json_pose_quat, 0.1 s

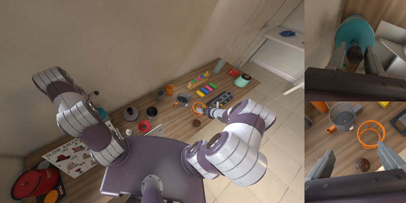R 434 -357 254, 63 11 -77, 18 -98 0, 94. L 337 493 250, 0 0 -100, -68 -73 0, 42. Base. Camera 11 8 953, 54 6 -84, 10 -99 0
{"right": {"position": [0.434, -0.357, 0.254], "rotation": [0.030, -0.937, -0.085, -0.338], "gripper": 0.094}, "left": {"position": [0.337, 0.493, 0.250], "rotation": [0.000, 0.931, -0.364, 0.000], "gripper": 0.042}, "base": [0.000, 0.000, 0.000]}

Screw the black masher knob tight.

{"right": {"position": [0.434, -0.356, 0.254]}, "left": {"rotation": [0.000, 0.963, -0.269, 0.000], "gripper": 0.002}}
